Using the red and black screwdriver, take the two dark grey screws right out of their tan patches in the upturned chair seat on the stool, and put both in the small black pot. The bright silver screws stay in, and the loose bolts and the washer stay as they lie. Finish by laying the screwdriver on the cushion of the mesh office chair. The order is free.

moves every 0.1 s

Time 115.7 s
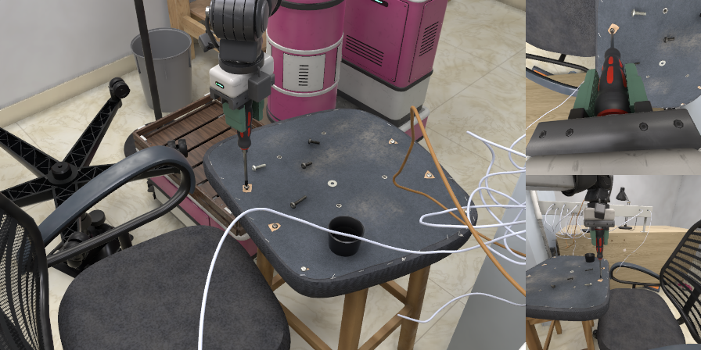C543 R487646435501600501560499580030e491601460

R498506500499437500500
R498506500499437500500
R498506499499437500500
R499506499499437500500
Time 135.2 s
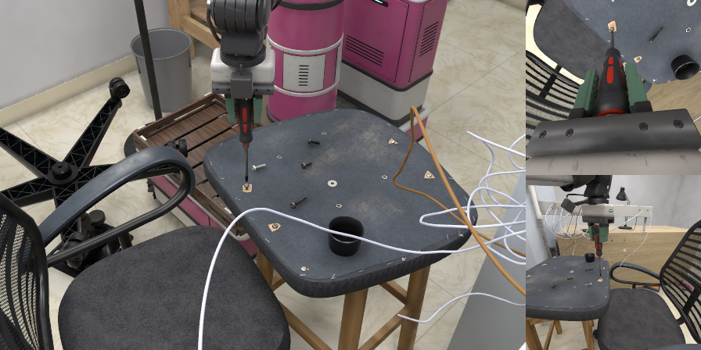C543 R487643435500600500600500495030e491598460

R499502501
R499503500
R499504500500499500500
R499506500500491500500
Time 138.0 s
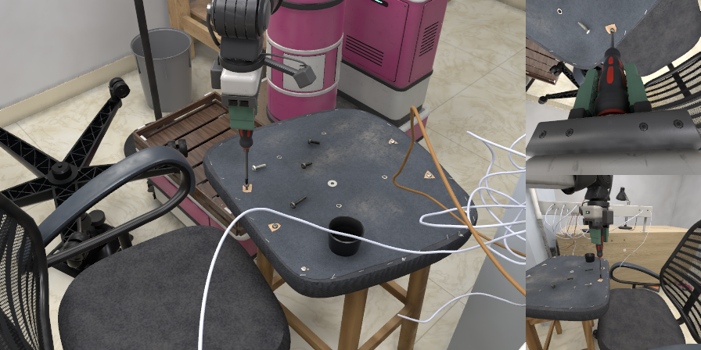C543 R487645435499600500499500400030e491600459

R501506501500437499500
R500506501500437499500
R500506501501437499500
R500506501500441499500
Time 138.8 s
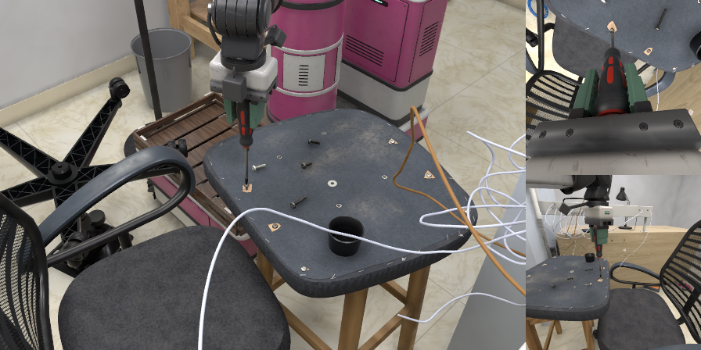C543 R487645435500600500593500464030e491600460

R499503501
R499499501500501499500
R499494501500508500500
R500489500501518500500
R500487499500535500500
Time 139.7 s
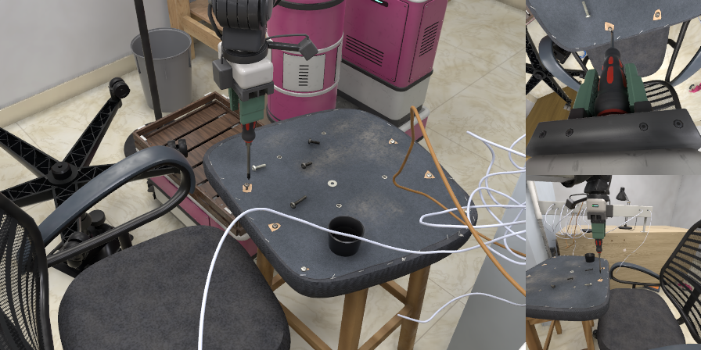C543 R488641434500600500543500410030e492596458

R505499491500560500500
R505498491500561500500
R505498491500561500500
R504498490500561500500
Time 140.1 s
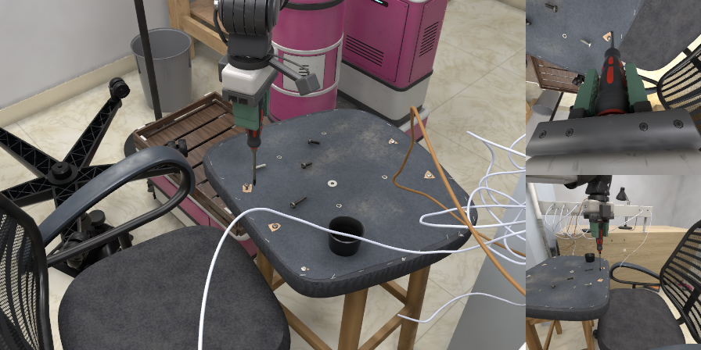C543 R490641430500600500460500408030e494596454

R504499490499561500500
R504499490499561500500
R504498491500561500500
R504498491500561499500
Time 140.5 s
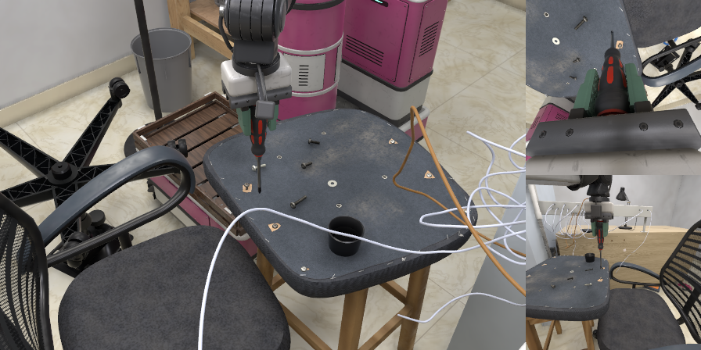C543 R493641425500600500402500479030e496596450

R505498491500561499500
R505498491500561500500
R505498490500561500500
R504499491500561500500
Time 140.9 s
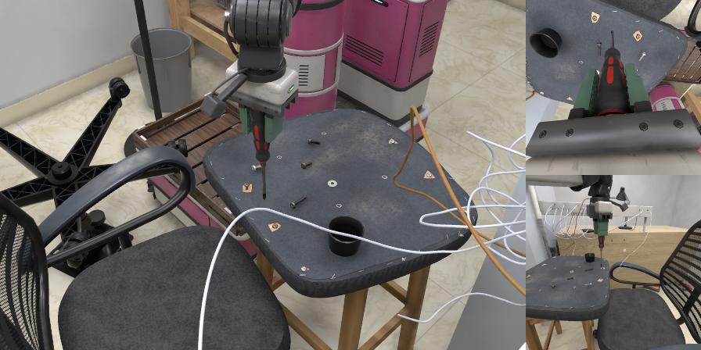C543 R495641421500600500420500560030e497596446

R504499491500561500500
R504498491500561500500
R504498490499561500500
R504498491499561500500
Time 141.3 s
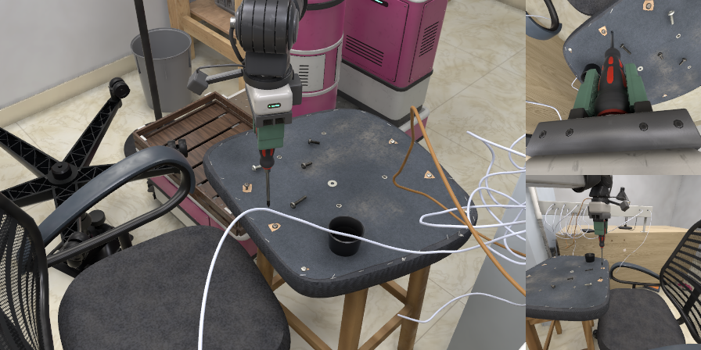C543 R497641417500600500492500600030e499596442

R504498491500562500500
R504498491500562500500
R504499491500561500500
R504502493500561500500
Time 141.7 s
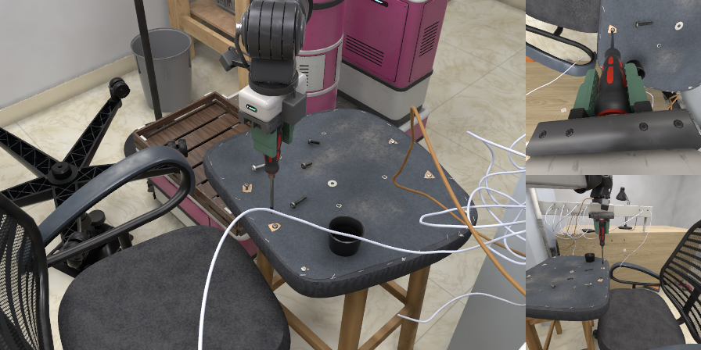C543 R499641413500600500570500571030e501596438

R502504496500559500500
R501505499500549500500
R499504500500536500500
R499502500500519500500
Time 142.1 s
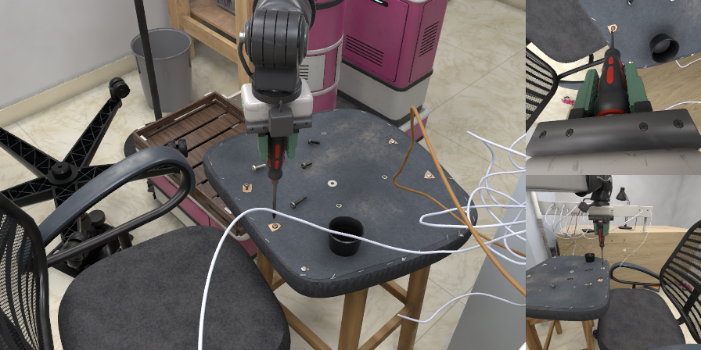C543 R500643412500600500599500510030e501598437

R499500500500507500500
hold
hold
hold
R500502501
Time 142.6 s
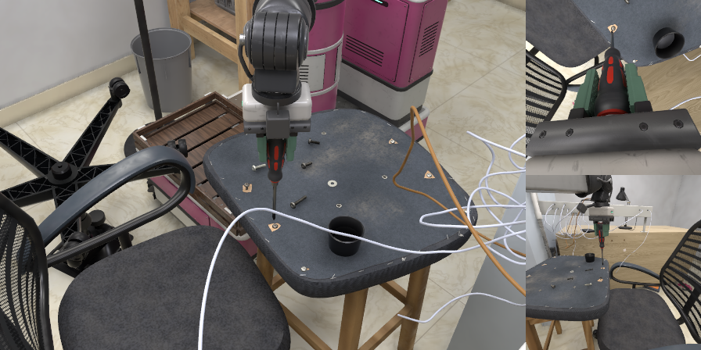C543 R500644412500600500600500504030e501598437

R501505501
R501507500
R500507500
R499506501
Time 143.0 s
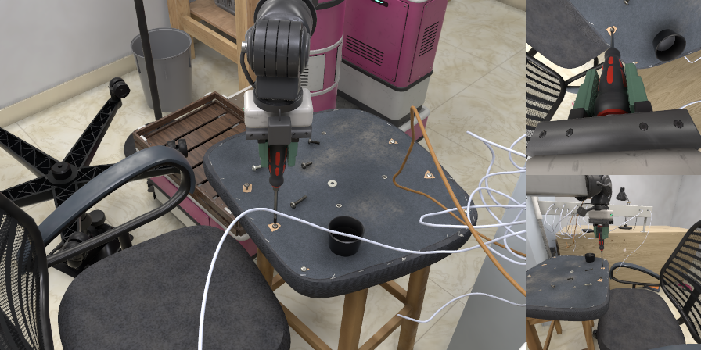C543 R500646412500600500600500504030e502601437

R499503501
R499501501
R499501500500501500500
hold
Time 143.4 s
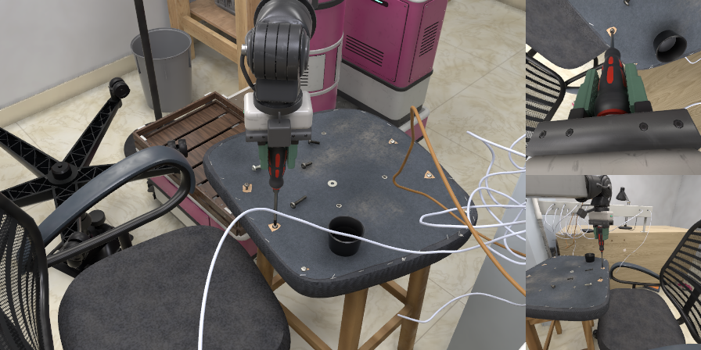C543 R500647412500600500600500504030e502601437

hold
R499504501
R500506501
R500508501
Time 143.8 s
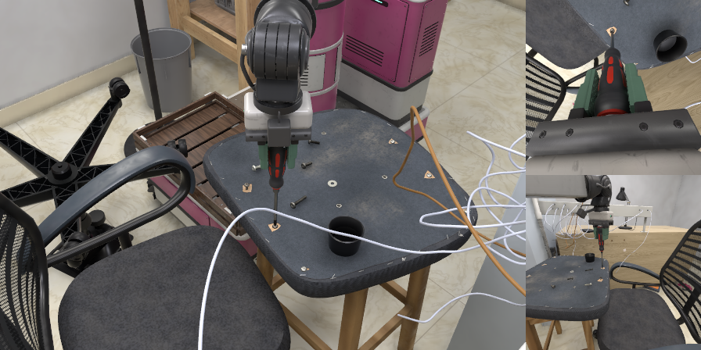C543 R500647412500600500600500503030e502602437

R499510500500497500500
R499511500500486499500
R499511500500473500500
R499511500500465500500
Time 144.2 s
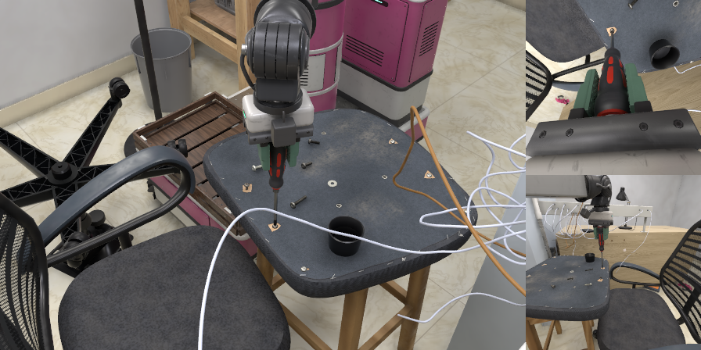C543 R500647412500600500598500521030e502602437

R499511500500463500500
R498511500500463500500
R499511500500463500500
R499511500500462500500
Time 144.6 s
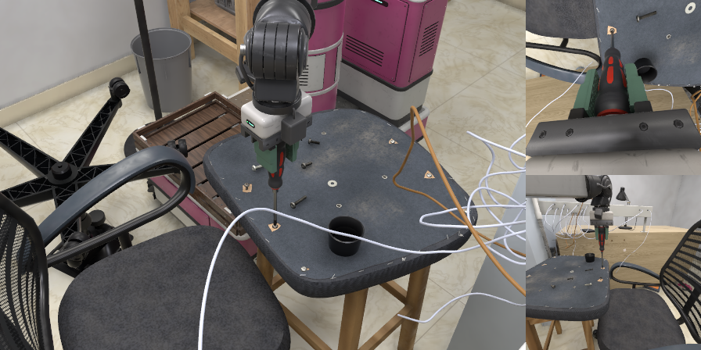C543 R500647412500600500573500568030e502602437

R499511500500461500500
R498511500499461500500
R498511500499461500500
R499511500499461500500
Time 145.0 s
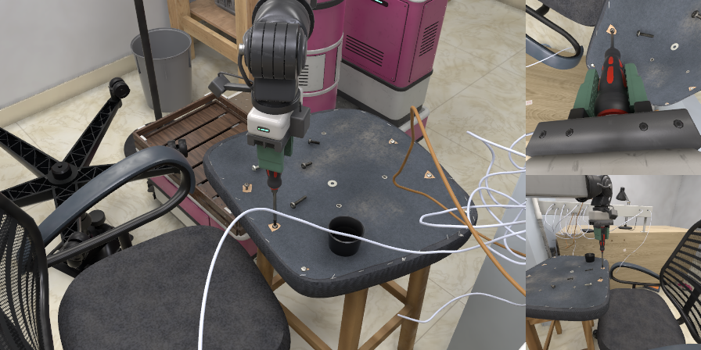C543 R500647412501600500530500595030e501602437

R499511499500464500500
R499511499500477500500
R499511499499490500500
hold
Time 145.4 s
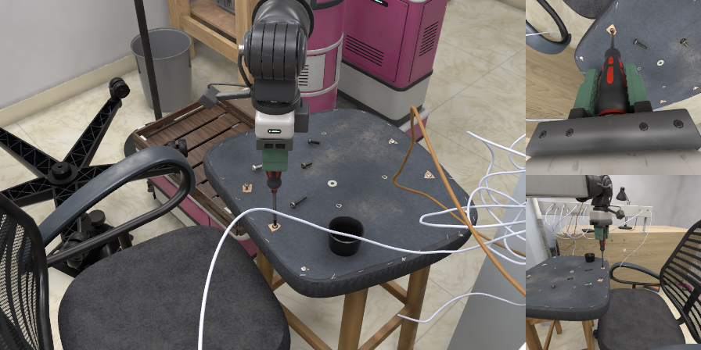C543 R499647412500600500505500600030e501602437

hold
hold
R499510499499475500500
R499509499499451500500
R499507498499439500500
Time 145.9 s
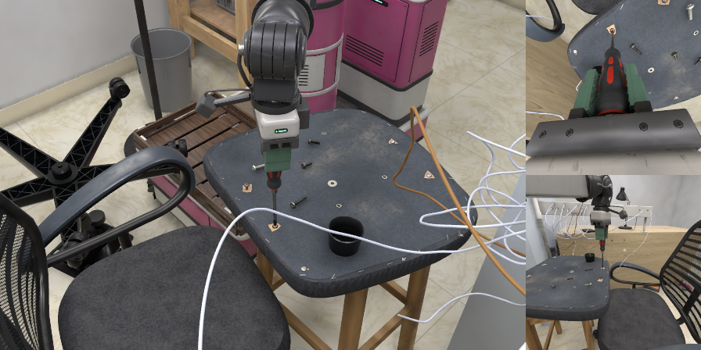C543 R499647412500600501474500597030e501602437

R500506498499438500500
R500506498499437500500
R500506499499437499500
R500506499499437499500
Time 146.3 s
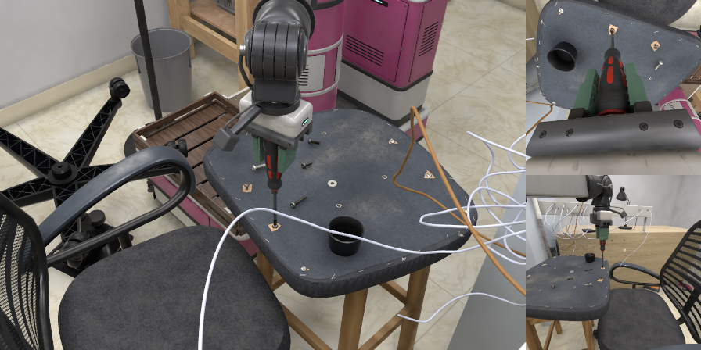C543 R499647412500600501411499545030e501601436

R500506499499437499500
R500506498499437499500
R500506498499437499500
R501506499499437499500
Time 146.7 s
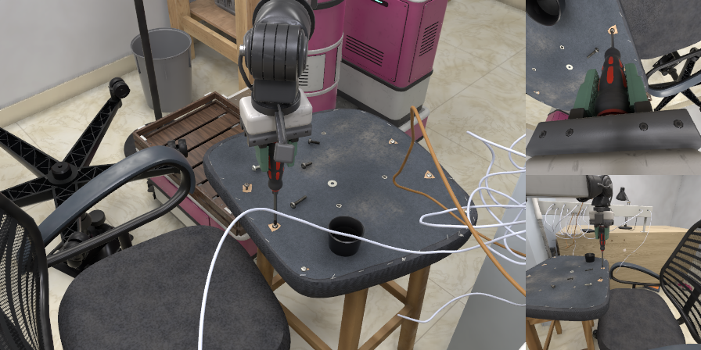C543 R499647412499600501404500472030e501601436

R501506499499437499500
R501506500499438499500
R501506500500438499500
R501506500500437499500
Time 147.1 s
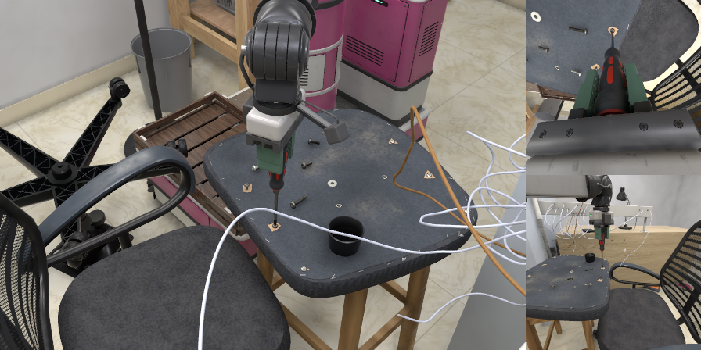C543 R500647411499600500467500406030e502601436

R501506500500437499500
R501506501500437498500
R500506501500437499500
R500506501500437499500
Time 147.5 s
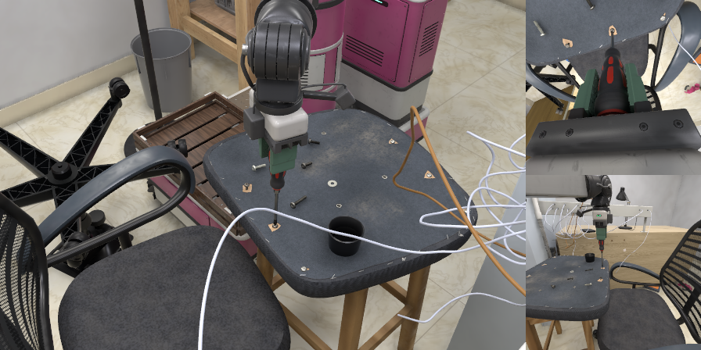C543 R500647411499600500550500413030e502601436

R500506501500437499500
R500506501500441499500
R500506501500461499500
R499506501500483499500
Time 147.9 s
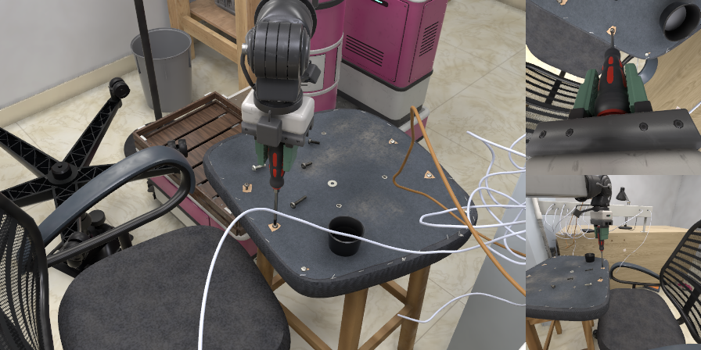C543 R500647412500600500595500469030e502601437

hold
hold
R500506500
R500503500500504500500
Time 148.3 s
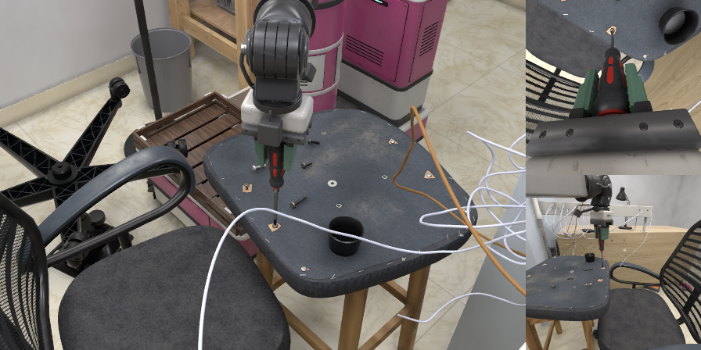C543 R500647412500600500596500472030e502601437

R500497500500512500500
R499494500500527500500
R499493500500544500500
R499494500500556500500
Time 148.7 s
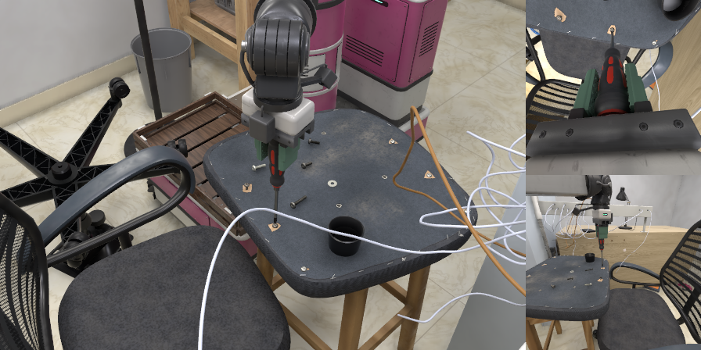C543 R500646412500600500573500432030e502600437

R499496500500560500500
R499498500500561500500
R499498500500561500500
R499498500500561500500
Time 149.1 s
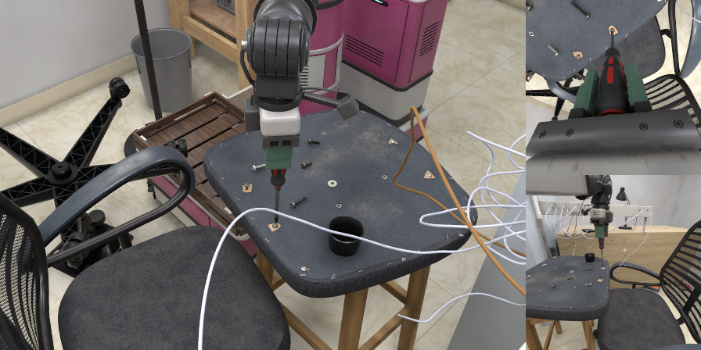C543 R500646411500600500508500400030e502600436

R498498500500561500500
R498499500500561500500
R498498501500561500500
R499498501500561500500
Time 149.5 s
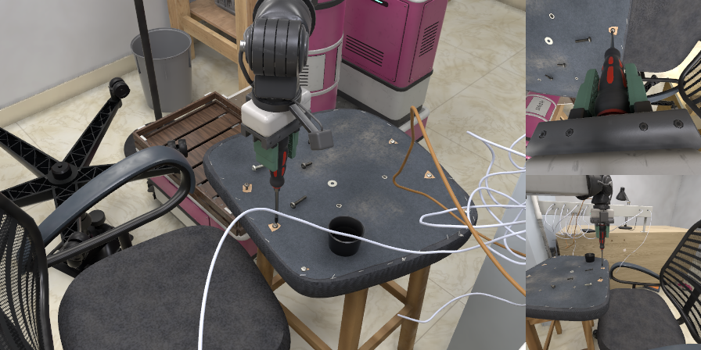C543 R500645411500600500423500436030e502600436

R499498501499561500500
R499499501499561500500
R498498501500561500500
R499498501500561500500
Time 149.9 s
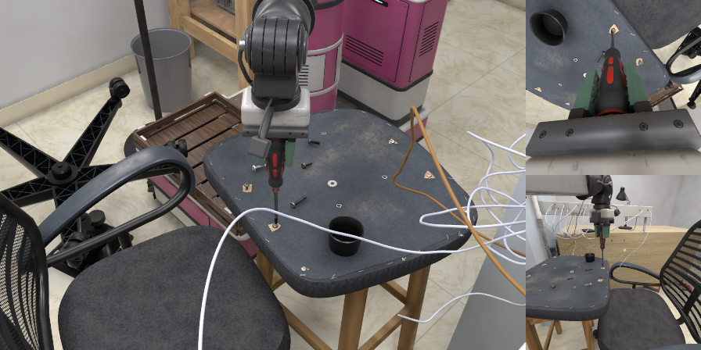C543 R499645411500600500401500515030e501600437

R499498501500561500500
R499498501500561500500
R499498501500561500500
R500498501499561500500
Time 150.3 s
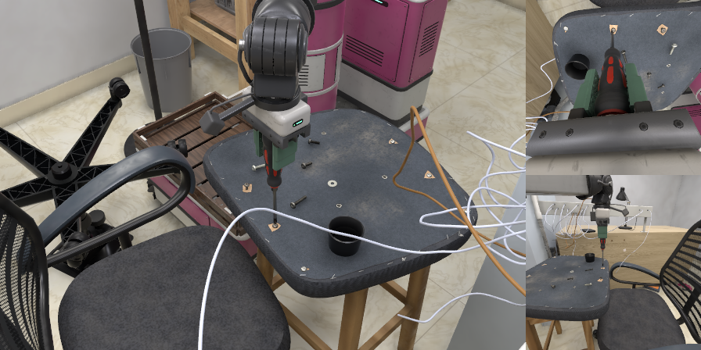C543 R499645412500600500446499584030e501600436

R500499502499561500500
R500499501500561500500
R500498501500561500500
R500498501500561500500
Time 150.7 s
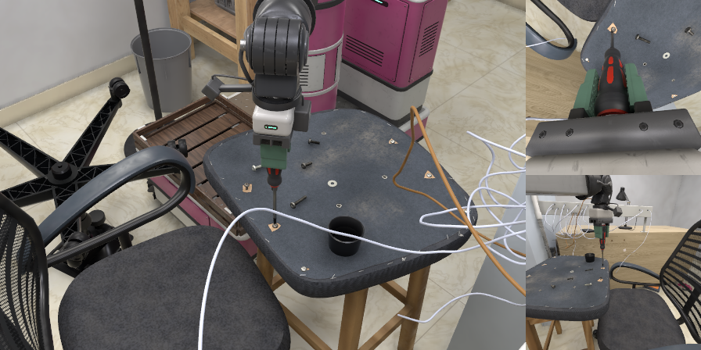C543 R500645412500600500528500596030e502600437

R500498501499561500500
R500498500500561500500
R500498500500561500500
R499498500500561500500
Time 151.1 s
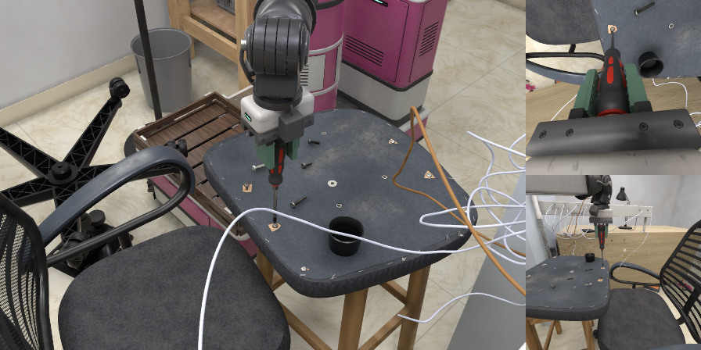C543 R500645412500600500591500542030e502600437

R499499500499554500500
R499498500500533500500
R500498501500512500500
hold
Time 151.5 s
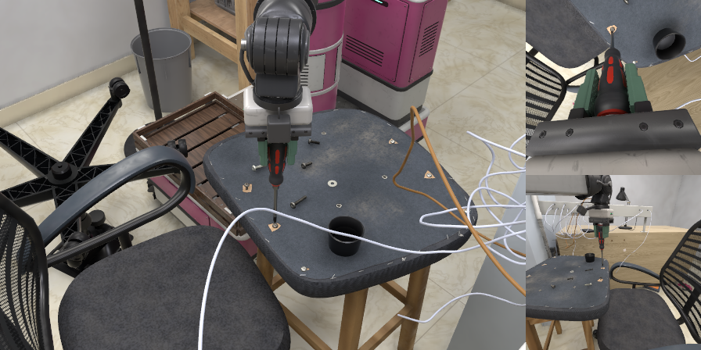C543 R500645412500600500600500504030e502600437

hold
R499500500
R499501500
R499503501
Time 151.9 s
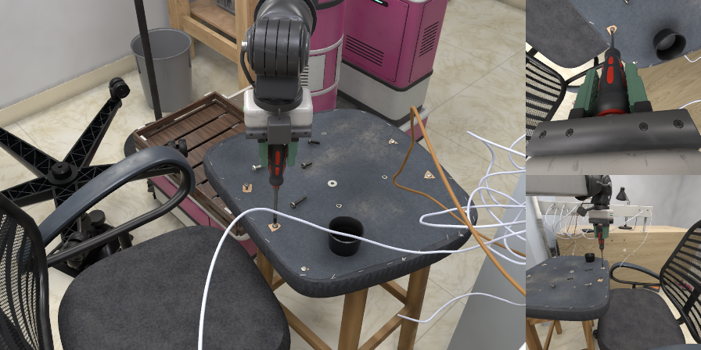C543 R500646412500600500600500504030e502600437

R499504501500499500500
R499505501500492500500
R499506500500481500500
R499506501500463500500
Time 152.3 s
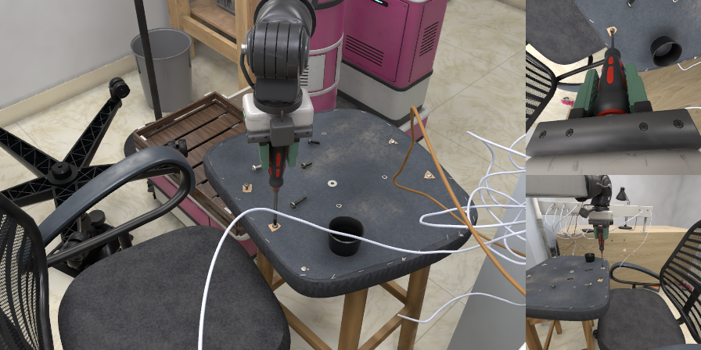C543 R500647412500600500599500515030e502601437

R499506500500448500500
R498506500500440500500
R498506500500438500500
R498506500499437500500
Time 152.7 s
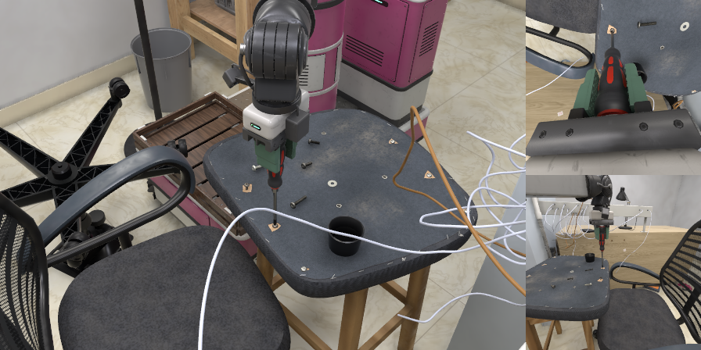C543 R500647412500600501553499585030e502601437

R499506500499437500500
R499506499499437500500
R499506499499437500500
R499506499499437500500
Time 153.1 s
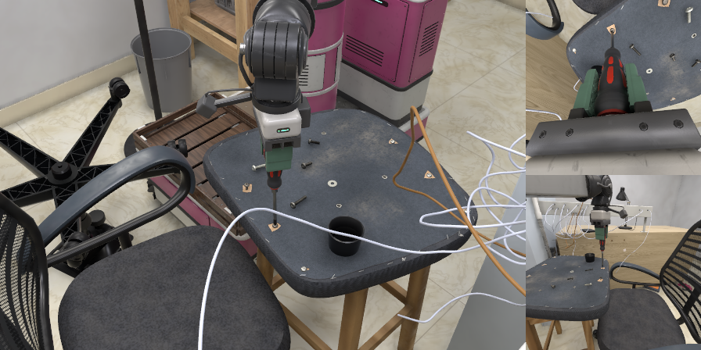C543 R499647412500600501471499596030e501601437

R499506499499437500500
R499506498499437499500
R499506498499437499500
R500506498499437499500
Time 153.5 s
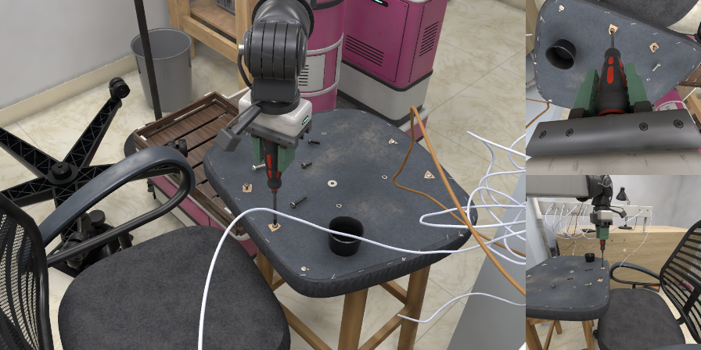C543 R499647412500600501409499541030e501601436

R501506499499437499500
R501506499499438499500
R501506499499438499500
R501506499499437499500
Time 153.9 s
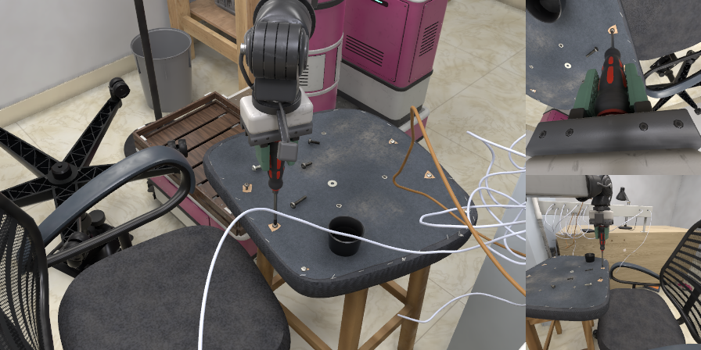C543 R499647412499600501409499459030e502601436

R501506499500437499500
R501506499500437498500
R501506500500437498500
R501506501500437498500
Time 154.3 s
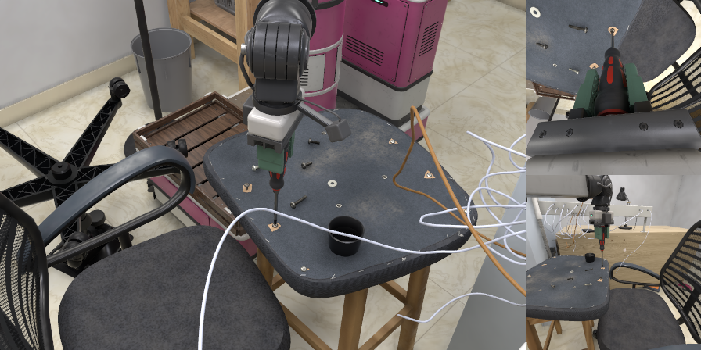C543 R500647411499600500471500404030e502601436

R501506501500437499500
R501506501500437499500
R500506501500437499500
R500506501501438499500
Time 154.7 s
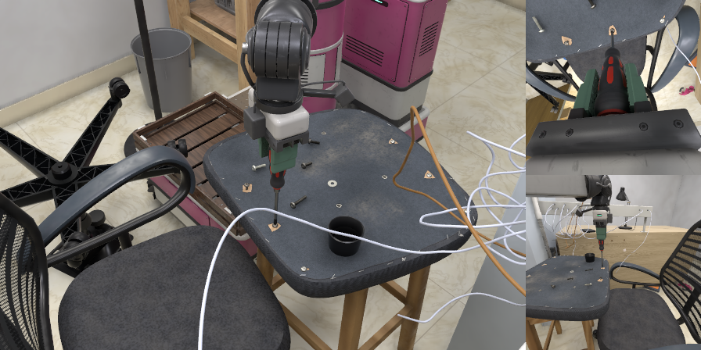C543 R500647412499600500553500415030e502601437

R500506501501438499500
R500506501500438499500
R499502501500460499500
R499496500500492500500
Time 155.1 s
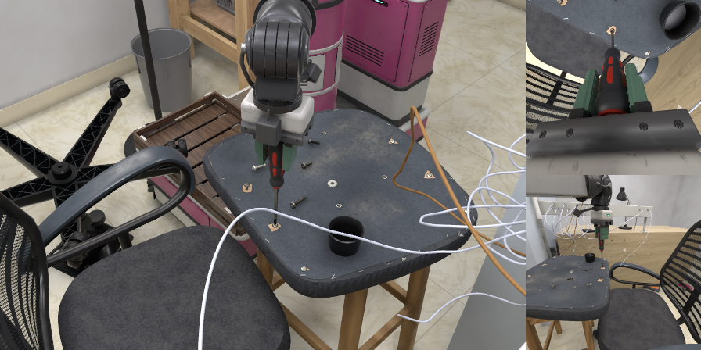C543 R500647412500600500594500465030e502601437

R499493500500525500500
R500493500500546500500
R499495500500557500500
R499497500500560500500
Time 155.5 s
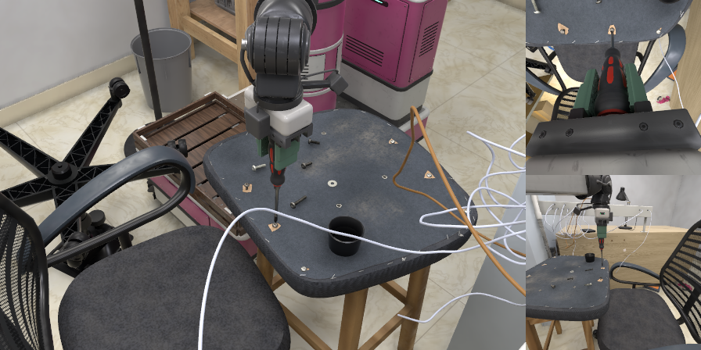C543 R500645411500600500563500422030e502599437

R499498500500561500500
R499499500500561500500
R499498500500561500500
R498498500500561500500
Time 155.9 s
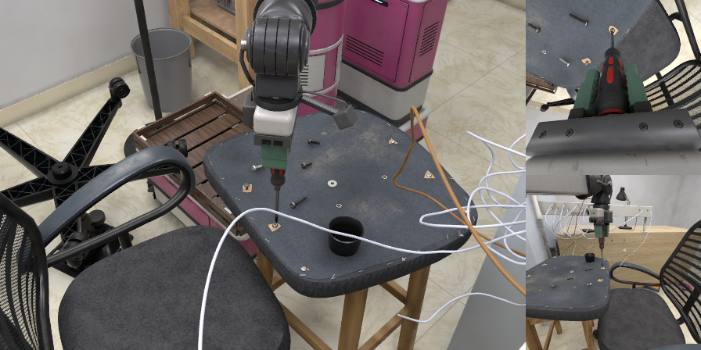C543 R500645411500600500483500401030e502599436

R498498501500561500500
R498499501500561500500
R499498501499561500500
R499498500499561500500
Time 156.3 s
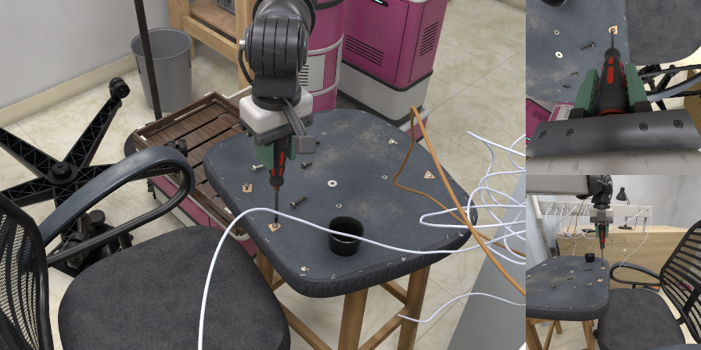C543 R500645411500600500410500457030e501599436

R499498501500561500500
R499498501500561500500
R499498501500561500500
R499498501500561500500
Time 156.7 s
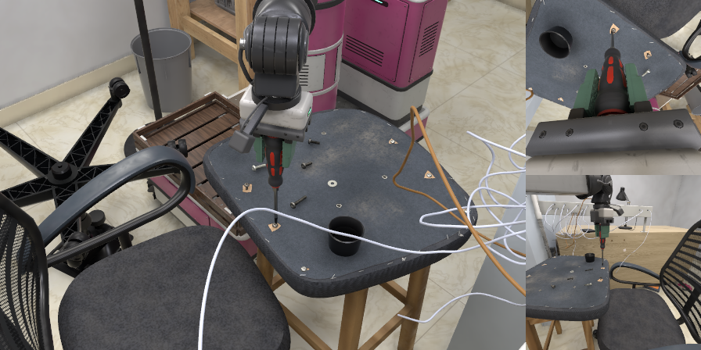C543 R499645411500600500408500540030e501599436

R499499502500561499500
R499499502499561500500
R499498501499561500500
R500498501500561500500
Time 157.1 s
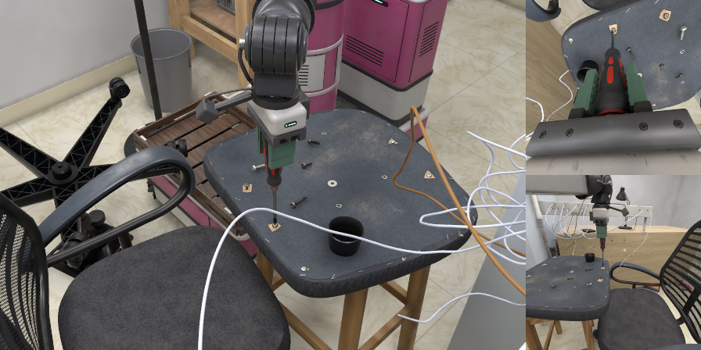C543 R499645412500600500469500595030e501599437

R500498501500561500500
R500498501500561500500
R500498501500561500500
R500498501500561500500
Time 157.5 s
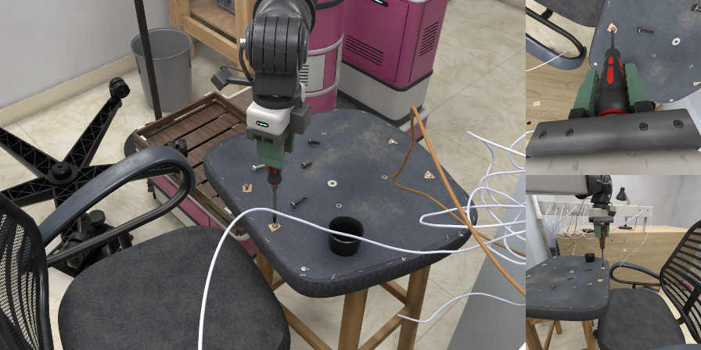C543 R500645412500600500542500591030e502599437

R500499500500561500500
R500499500500561500500
R500498500499561500500
R500498500499551500500
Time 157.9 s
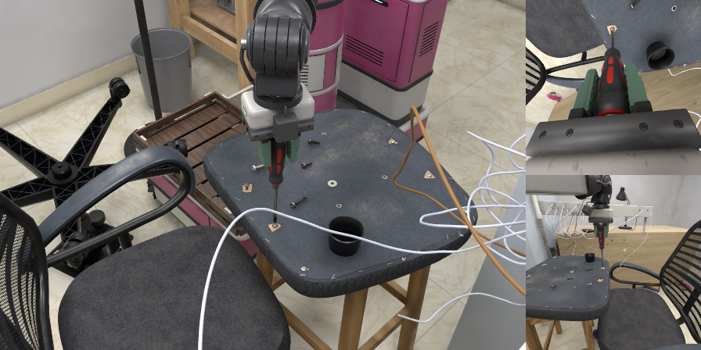C543 R500645412500600500596500528030e502599437

R499498500500528500500
hold
R499498501500501500500
hold
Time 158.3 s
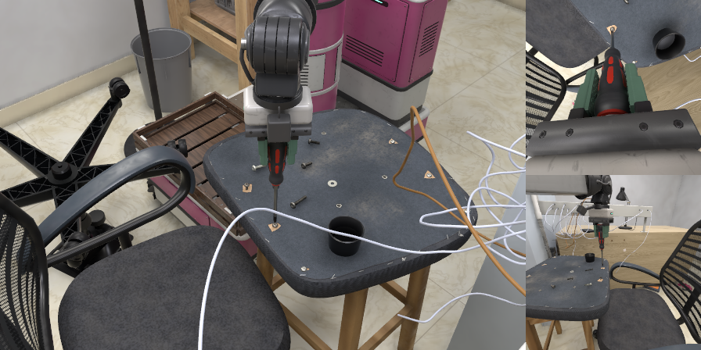C543 R500645412500600500600500504030e502599437

hold
R499500501
R499501501
R499503501
